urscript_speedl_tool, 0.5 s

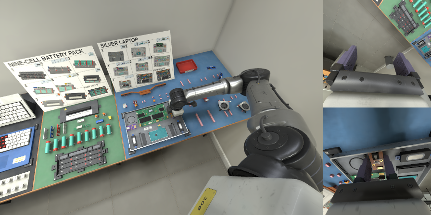R 76 669 315, -1 100 0, 31 0 -95, 34. L -531 278 -129, 0 100 0, 67 0 74, 94. Base. Head -48 62. Camera 695, 0 88 47, 100 0 0

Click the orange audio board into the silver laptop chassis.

speedl(in_tool([0.000, -0.001, 0.017, 0.00, 0.00, 0.00]), a=5) # right
rq_move(201) # right
speedl(in_tool([0.000, 0.000, 0.000, 0.00, 0.00, 0.00]), a=5) # left
rq_move(0) # left
set_base([0.000, 0.000, 0.000])
set_head([0.00, 0.00])
